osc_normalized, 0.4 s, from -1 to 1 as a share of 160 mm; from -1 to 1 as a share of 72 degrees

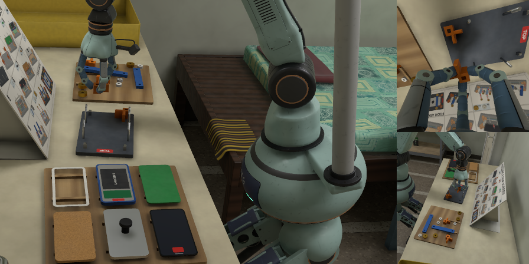R 432 -148 110, 1 -1 -100, 77 64 0, 19, tips 0 -18 145, 15 8 145, -15 8 145. Base. Camera 607 1414 837, -25 -85 -47, -97 23 11

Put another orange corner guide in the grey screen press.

[0.180, 0.679, -0.001, 0.001, 0.001, -0.031, 0.94, 0.000, 0.000, 0.000, 0.000, 0.000, 0.000, 0.000, 0.000, 0.000, 0.000, 0.000, 0.000]
